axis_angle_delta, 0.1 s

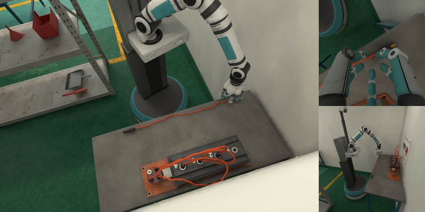R 573 232 851, 6 2 -100, 98 -18 5, 40, tips 0 -28 147, 27 -9 146, 16 22 147, -16 23 147, -27 -9 146. Base. Camera 853 -335 1828, -42 16 -89, 52 85 -9

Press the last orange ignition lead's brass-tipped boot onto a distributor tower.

position: -0.1 0.2 -2.4; rotation: -0.18 0.53 -0.83 6.6; thumb: 0.0 0.0 0.0; index: 0.1 0.0 0.1; middle: 0.0 0.0 0.0; ring: -0.1 0.0 0.0; little: 0.0 -0.1 0.0
